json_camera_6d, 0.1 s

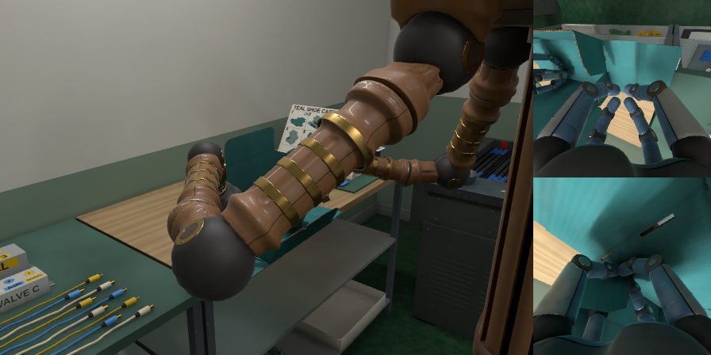R 36 149 1464, -43 77 47, -55 19 -81, 5, tips 0 -17 171, 11 -9 168, 1 7 176, -9 -2 177. L -106 153 1157, 9 69 72, 12 71 -69, 18, tips 0 19 179, 18 0 179, 0 -18 179, -19 0 179. Base. Camera 642, -1 -94 -33
{"right": {"position": [0.036, 0.149, 1.464], "rotation": [0.712, 0.613, -0.342, -0.553, 0.189, -0.811], "gripper": 0.005, "thumb": [0.000, -0.017, 0.171], "index": [0.011, -0.009, 0.168], "middle": [0.001, 0.007, 0.176], "ring": [-0.009, -0.002, 0.177]}, "left": {"position": [-0.106, 0.153, 1.157], "rotation": [0.989, -0.147, 0.015, 0.117, 0.711, -0.693], "gripper": 0.018, "thumb": [0.000, 0.019, 0.179], "index": [0.018, 0.000, 0.179], "middle": [0.000, -0.018, 0.179], "ring": [-0.019, 0.000, 0.179]}, "base": [0.000, 0.000, 0.000]}

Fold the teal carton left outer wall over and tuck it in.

{"right": {"position": [0.036, 0.164, 1.471], "rotation": [0.718, 0.602, -0.349, -0.553, 0.189, -0.812], "gripper": 0.000, "thumb": [0.000, -0.010, 0.167], "index": [0.000, 0.000, 0.162], "middle": [0.000, -0.022, 0.154], "ring": [0.023, 0.000, 0.153]}, "left": {"position": [-0.122, 0.177, 1.127], "rotation": [0.975, -0.218, -0.039, 0.140, 0.743, -0.655], "gripper": 0.038, "thumb": [0.000, 0.031, 0.179], "index": [0.031, 0.000, 0.179], "middle": [0.000, -0.031, 0.179], "ring": [-0.031, 0.000, 0.179]}, "base": [0.000, 0.000, 0.000]}
